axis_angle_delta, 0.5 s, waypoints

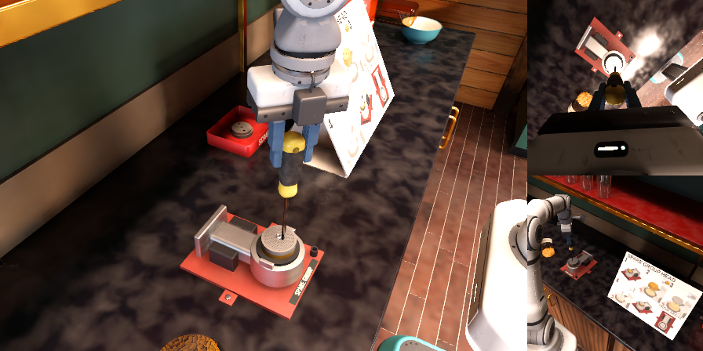R 478 245 1183, 4 -3 -100, -71 -70 0, 31. Base. Camera 319 640 1506, 34 -68 -65, -88 -47 2

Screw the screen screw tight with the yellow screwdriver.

position: 0.6 0.2 0.3; rotation: -0.40 0.90 -0.19 0.3; gripper: 0.0
base: 0.0 0.0 0.0
